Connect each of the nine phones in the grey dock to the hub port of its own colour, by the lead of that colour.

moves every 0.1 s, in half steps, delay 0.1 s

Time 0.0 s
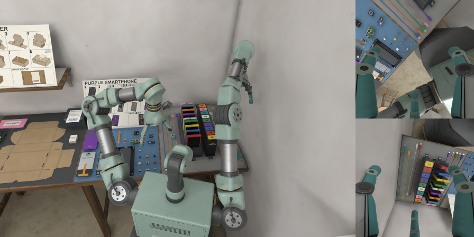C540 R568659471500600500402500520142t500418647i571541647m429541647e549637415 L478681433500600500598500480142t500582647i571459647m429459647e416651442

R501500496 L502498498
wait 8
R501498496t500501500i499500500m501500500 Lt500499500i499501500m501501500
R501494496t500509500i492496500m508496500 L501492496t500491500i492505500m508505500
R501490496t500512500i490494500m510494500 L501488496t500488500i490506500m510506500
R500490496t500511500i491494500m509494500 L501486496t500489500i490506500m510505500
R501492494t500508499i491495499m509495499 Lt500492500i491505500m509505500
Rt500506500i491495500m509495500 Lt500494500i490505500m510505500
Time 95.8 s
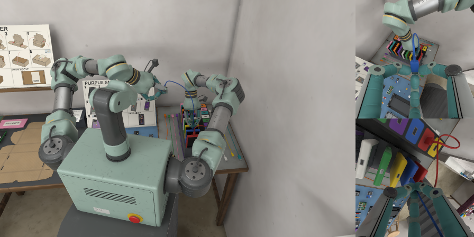C540 R523700471510594468510467406000t500494646i506503648m494503648e552623432 L485638452562569538574463444011t500516633i513491633m492496630e389618456

Ri484491490
hold
Rm515492491
R501508496
hold
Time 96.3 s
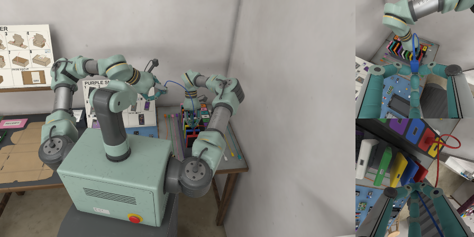C540 R523700471510594468510467406000t500494646i506503648m494503648e551623432 L485638452562569538574463444011t500516633i513491633m492496630e389619456

R502514498
R502520498
R502524500
R502524500
R502524498
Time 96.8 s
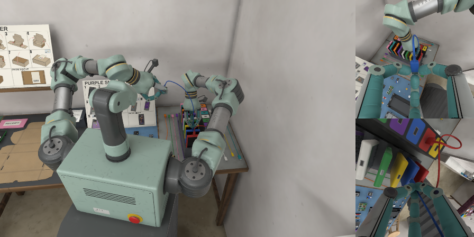C540 R523701472510594468509467406000t500495646i506504648m494504648e551624432 L485638452562569538574463444011t500516633i513491633m492496630e388619456

hold
hold
R501518496
R501512496i484490490m514491491
R500506496t500503498i490494493m509494494
R500500496t500494500i501500497m499500497
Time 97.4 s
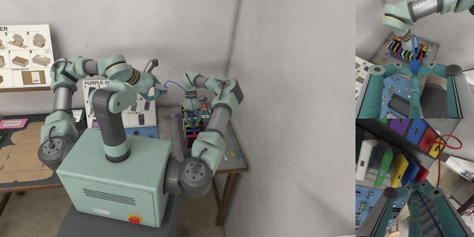C540 R523701472510594468509467406000t500495646i506504648m494504648e551624433 L485638452562569538574463444011t500516633i513491633m492496630e388619456

R500498496t500488501i508504498m492504499
Rt500488501i509505499m491505499
Rt500493501i509505500m490505500
R499490494i504503500m495503500
R500484496i501501500m498501500
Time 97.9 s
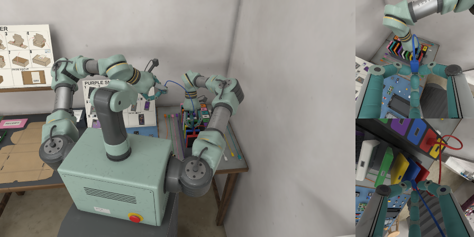C540 R523701472510594468510467406017t500483647i514508646m486508646e551624432 L486638452562569538574463444011t500516633i513491633m492496630e388618456

R500470500t500496500i503501500m498502500
R501448512
R503426524t500498500i501501500m499501500
R503404536502496502500
R497388541503488506500
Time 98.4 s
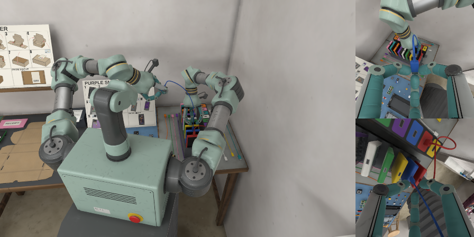C540 R523695473510594468510467406025t500479647i518510646m483510646e550620432 L486638452562569538574463444011t500516633i513491633m492496630e389618456

R483376524506470513500 L498496496502500500500
R466368500509452523500 L497494494502500498500
R453362476512434531500 L493488493503500496500
R444358459513422537500 L491484491503500494500
R439356449513414541500 L491480491505500493500
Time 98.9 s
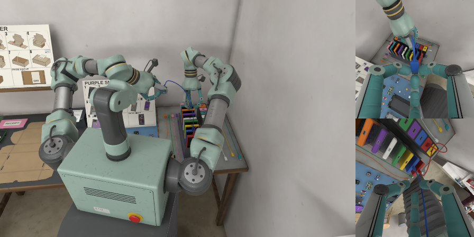C540 R519672478507596473532473409025t500480647i517510646m483510646e545607429 L485637452563568538574463444011t500516633i513491633m492496630e388618456

R437358447513412543500 L489478491505500493500
R435358448513412543500 L489478493505500491500
R435358448513412543500 L487478492505500491500
R435358448515412542500 L489480493505500491500
R435358448515410542500 L489482493
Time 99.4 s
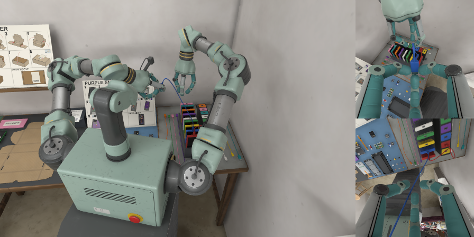C540 R507645469492598482581496441025t500480647i517510646m483510646e549593420 L483634451566563540572461443011t500516633i513491633m492496630e385618455

R435358448515410542500 L493488493503500496500
R435358448513410543500 L495492495
R435360448513412543500 Lt500495497i496507496m501500500
R437368451513414541500 L500496498t500494496i494507495
R448402458512426535500 Li494508495m502501499
